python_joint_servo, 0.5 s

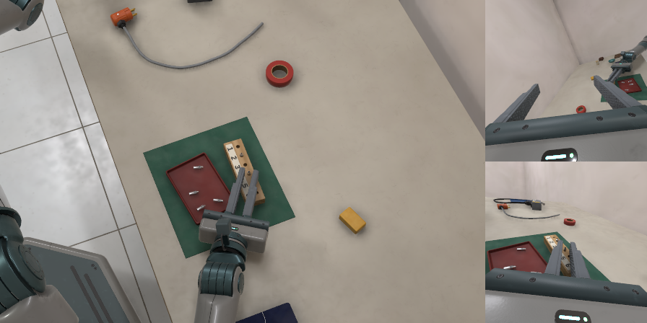R joints 15 53 -42 124 -142 16 12, 572 -137 44, 66 72 -22, 74 -67 0, 16. L joints 41 31 12 93 -75 90 -58, 656 295 320, 33 -94 -7, -91 -30 -29, 128. Torso joints 646. Camera 168 -772 1514, 25 40 -88, 86 -51 1
right.servo_j([0.270, 0.928, -0.725, 2.157, -2.486, 0.280, 0.206])
right.gripper.move(0.016)
left.servo_j([0.716, 0.540, 0.218, 1.616, -1.316, 1.564, -1.016])
left.gripper.move(0.128)
torso.move(0.646)

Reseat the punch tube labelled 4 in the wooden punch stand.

right.servo_j([0.462, 1.085, -0.692, 2.377, -2.262, 0.754, 0.298])
